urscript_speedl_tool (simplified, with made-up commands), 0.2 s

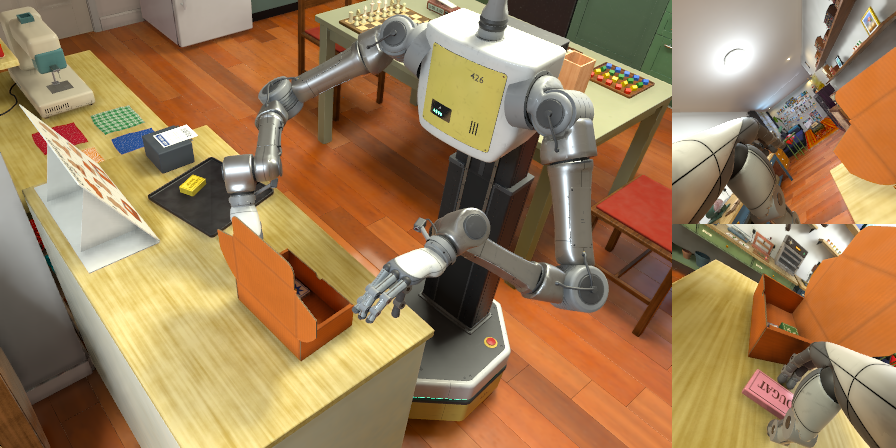R -167 1080 1056, 0 100 0, 22 0 -98, 52, tips 13 17 134, 26 84 135, 7 85 136, -11 43 72. L 112 854 712, -46 79 -41, 59 62 52, 104, tips 9 10 133, 24 -110 136, 7 -112 135, -11 -113 131. Camera 1096, 3 67 74, 100 -4 0

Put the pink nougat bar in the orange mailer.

right: speedl(in_tool([0.005, 0.001, -0.001, 0.00, 0.00, 0.00]), a=5)
right: rq_move(127)
right: set_thumb([0.000, 0.000, 0.000])
right: set_index([0.000, 0.000, 0.000])
right: set_middle([0.000, 0.000, 0.000])
right: set_ring([0.000, 0.000, 0.000])
left: speedl(in_tool([0.000, 0.000, 0.000, 0.00, 0.00, 0.00]), a=5)
left: rq_move(0)
left: set_thumb([0.000, 0.000, 0.000])
left: set_index([0.000, 0.000, 0.000])
left: set_middle([0.000, 0.000, 0.000])
left: set_ring([0.000, 0.000, 0.000])
